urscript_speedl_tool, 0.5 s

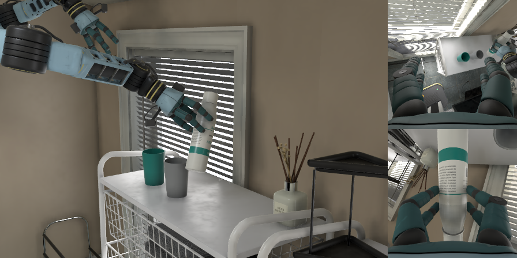R 20 226 1181, 80 59 -6, -18 34 92, 44, tips 19 -29 130, 19 31 131, -19 32 131, -19 -31 131. L -279 35 1478, 59 81 -3, 36 -29 -89, 112, tips 19 66 131, 19 -66 131, -19 -66 131, -19 66 131. Camera 1287, 0 20 98, 100 0 0

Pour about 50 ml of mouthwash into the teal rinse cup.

speedl(in_tool([0.073, 0.107, -0.130, -0.12, 0.09, -0.60]), a=5) # right
rq_move(189) # right
set_thumb([0.000, 0.000, 0.000]) # right
set_index([0.000, 0.000, 0.000]) # right
set_middle([0.000, 0.000, 0.000]) # right
set_ring([0.000, 0.000, 0.000]) # right
speedl(in_tool([0.100, 0.119, 0.062, -0.37, 0.47, 0.27]), a=5) # left
rq_move(0) # left
set_thumb([0.000, 0.000, 0.000]) # left
set_index([0.000, 0.000, 0.000]) # left
set_middle([0.000, 0.000, 0.000]) # left
set_ring([0.000, 0.000, 0.000]) # left
